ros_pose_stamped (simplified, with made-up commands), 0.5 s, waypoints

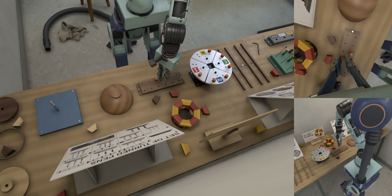R 438 -23 918, 0 0 -100, -87 -50 0, 15. Base. Camera 855 -318 1662, -40 22 -89, 34 94 8
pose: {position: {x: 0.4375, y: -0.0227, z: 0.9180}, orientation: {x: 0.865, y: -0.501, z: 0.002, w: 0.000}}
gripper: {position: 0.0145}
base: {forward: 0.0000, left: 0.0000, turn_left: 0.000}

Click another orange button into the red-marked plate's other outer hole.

pose: {position: {x: 0.4257, y: 0.0703, z: 0.9833}, orientation: {x: 0.865, y: -0.502, z: -0.001, w: 0.002}}
gripper: {position: 0.0000}
